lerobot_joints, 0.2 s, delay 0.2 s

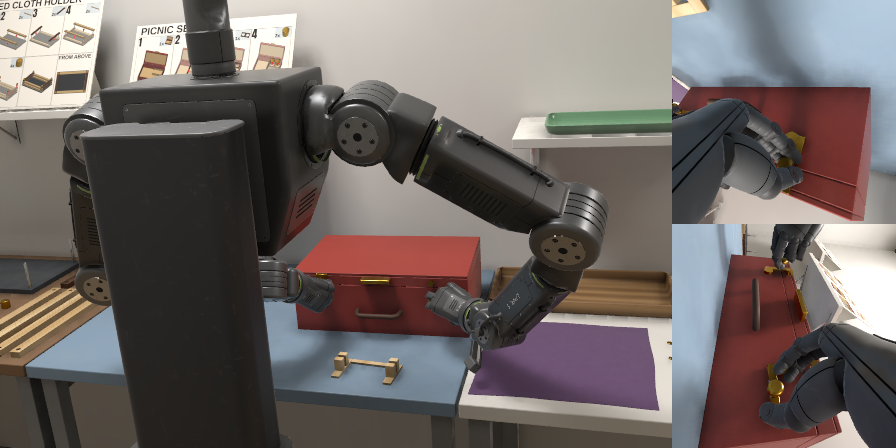R joints 11 63 -70 94 -130 -42 127, 416 -243 869, 87 15 -47, 10 88 47, 29, tips 13 18 105, 20 60 105, 5 61 105, -8 34 55, -18 33 50. L joints 17 27 -78 111 -38 -66 -48, 414 24 906, 97 25 -6, -14 71 69, 3, tips 13 -30 104, 20 -43 104, 6 -48 105, -9 -36 47, -18 -35 43. Torso joints 840. Base. Camera -895 -493 1468, 90 32 -29, 31 -95 -8
{"right_j1.pos": 10.9, "right_j2.pos": 63.5, "right_j3.pos": -69.8, "right_j4.pos": 93.6, "right_j5.pos": -130.0, "right_j6.pos": -41.8, "right_j7.pos": 127.3, "right_grip.pos": 36, "right_thumb_x.pos": 12.7, "right_thumb_y.pos": 18.4, "right_thumb_z.pos": 104.6, "right_index_x.pos": 19.6, "right_index_y.pos": 59.7, "right_index_z.pos": 105.2, "right_middle_x.pos": 5.1, "right_middle_y.pos": 60.5, "right_middle_z.pos": 104.8, "right_ring_x.pos": -8.0, "right_ring_y.pos": 34.0, "right_ring_z.pos": 55.5, "right_little_x.pos": -17.8, "right_little_y.pos": 32.8, "right_little_z.pos": 50.2, "left_j1.pos": 17.2, "left_j2.pos": 26.6, "left_j3.pos": -78.1, "left_j4.pos": 111.3, "left_j5.pos": -38.2, "left_j6.pos": -65.7, "left_j7.pos": -47.8, "left_grip.pos": 3, "left_thumb_x.pos": 13.0, "left_thumb_y.pos": -29.7, "left_thumb_z.pos": 104.0, "left_index_x.pos": 20.1, "left_index_y.pos": -42.6, "left_index_z.pos": 104.4, "left_middle_x.pos": 5.8, "left_middle_y.pos": -47.5, "left_middle_z.pos": 104.5, "left_ring_x.pos": -8.6, "left_ring_y.pos": -36.4, "left_ring_z.pos": 47.2, "left_little_x.pos": -18.2, "left_little_y.pos": -34.8, "left_little_z.pos": 42.9, "t1.pos": 839.8, "forward.pos": 0.0, "left.pos": 0.0, "turn_left.pos": 0.0}

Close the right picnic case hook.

{"right_j1.pos": 11.3, "right_j2.pos": 63.0, "right_j3.pos": -69.9, "right_j4.pos": 92.9, "right_j5.pos": -130.2, "right_j6.pos": -41.7, "right_j7.pos": 127.6, "right_grip.pos": 32, "right_thumb_x.pos": 12.7, "right_thumb_y.pos": 21.4, "right_thumb_z.pos": 104.6, "right_index_x.pos": 19.6, "right_index_y.pos": 57.7, "right_index_z.pos": 105.2, "right_middle_x.pos": 5.1, "right_middle_y.pos": 58.5, "right_middle_z.pos": 104.8, "right_ring_x.pos": -8.0, "right_ring_y.pos": 34.0, "right_ring_z.pos": 55.6, "right_little_x.pos": -17.7, "right_little_y.pos": 32.8, "right_little_z.pos": 50.3, "left_j1.pos": 17.1, "left_j2.pos": 26.4, "left_j3.pos": -78.3, "left_j4.pos": 111.1, "left_j5.pos": -38.4, "left_j6.pos": -65.7, "left_j7.pos": -47.8, "left_grip.pos": 0, "left_thumb_x.pos": 13.0, "left_thumb_y.pos": -53.6, "left_thumb_z.pos": 93.0, "left_index_x.pos": 19.1, "left_index_y.pos": -41.6, "left_index_z.pos": 104.4, "left_middle_x.pos": 3.7, "left_middle_y.pos": -31.2, "left_middle_z.pos": 94.1, "left_ring_x.pos": -8.7, "left_ring_y.pos": -36.6, "left_ring_z.pos": 47.1, "left_little_x.pos": -17.8, "left_little_y.pos": -34.3, "left_little_z.pos": 43.2, "t1.pos": 839.7, "forward.pos": 0.1, "left.pos": 0.2, "turn_left.pos": 0.0}
